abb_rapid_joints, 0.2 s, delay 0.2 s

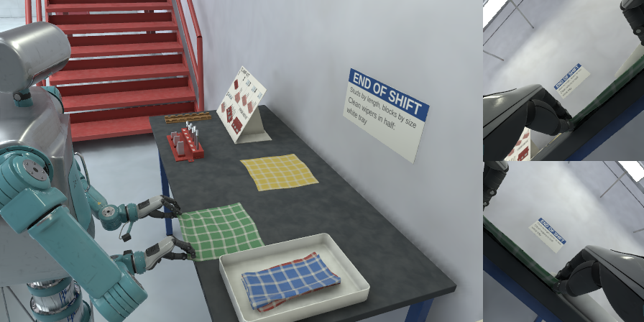R joints 43 29 -112 100 -63 -99 116, 414 -110 22, 84 0 -54, 54 0 84, 0, tips 15 39 125, 22 48 125, 4 50 126. L joints 2 24 -58 100 -93 -61 107, 414 102 22, 84 0 -55, -55 0 -84, 0, tips 15 -39 125, 20 -52 126, 5 -47 125. Torso joints 337. Base. Camera 265 -975 834, 29 82 -49, 95 -32 2
T_ROB_R: MoveAbsJ [42.6,28.8,-112.1,100.2,-62.9,-98.9,116.4], vmax, fine, tool0;
T_ROB_R: g_MoveTo 0.0;
T_ROB_R: Set_thumb [15.1,38.7,125.5];
T_ROB_R: Set_index [22.4,48.5,125.1];
T_ROB_R: Set_middle [4.2,49.8,126.0];
T_ROB_L: MoveAbsJ [1.9,24.3,-58.1,99.9,-92.7,-60.5,107.3], vmax, fine, tool0;
T_ROB_L: g_MoveTo 0.0;
T_ROB_L: Set_thumb [14.6,-38.8,125.5];
T_ROB_L: Set_index [20.0,-51.9,126.1];
T_ROB_L: Set_middle [4.5,-47.3,125.2];
Set_torso [337.1];
Set_base [0.0,0.0,0.0];

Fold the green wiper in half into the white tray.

T_ROB_R: MoveAbsJ [46.2,32.3,-109.0,110.8,-56.6,-97.0,109.6], vmax, fine, tool0;
T_ROB_R: Set_thumb [16.4,59.5,117.9];
T_ROB_R: Set_index [20.1,37.3,120.5];
T_ROB_R: Set_middle [4.6,43.5,122.4];
T_ROB_L: MoveAbsJ [2.3,25.6,-55.6,110.3,-80.5,-58.0,93.6], vmax, fine, tool0;
T_ROB_L: Set_thumb [16.4,-58.8,118.3];
T_ROB_L: Set_index [19.6,-38.8,121.1];
T_ROB_L: Set_middle [4.6,-42.4,122.7];
Set_base [-0.1,0.0,0.0];
